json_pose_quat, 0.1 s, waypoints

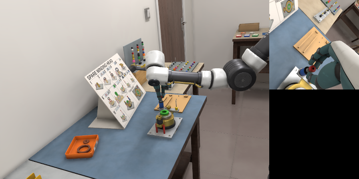R 501 -391 128, -1 0 -100, -25 -97 0, 16, tips 16 32 124, 24 64 125, 6 62 125, -10 43 56, -22 41 51. Base. Camera 550 590 567, 6 -93 -37, -99 -1 -13
{"arm": {"position": [0.501, -0.391, 0.128], "rotation": [0.000, -0.992, 0.125, 0.003], "gripper": 0.016, "thumb": [0.016, 0.032, 0.124], "index": [0.024, 0.064, 0.125], "middle": [0.006, 0.062, 0.125], "ring": [-0.010, 0.043, 0.056], "little": [-0.022, 0.041, 0.051]}, "base": [0.000, 0.000, 0.000]}

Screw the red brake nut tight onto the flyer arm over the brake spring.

{"arm": {"position": [0.499, -0.392, 0.128], "rotation": [0.000, -1.000, -0.011, 0.002], "gripper": 0.018, "thumb": [0.016, 0.031, 0.124], "middle": [0.006, 0.063, 0.125], "ring": [-0.010, 0.041, 0.057], "little": [-0.022, 0.041, 0.052]}}
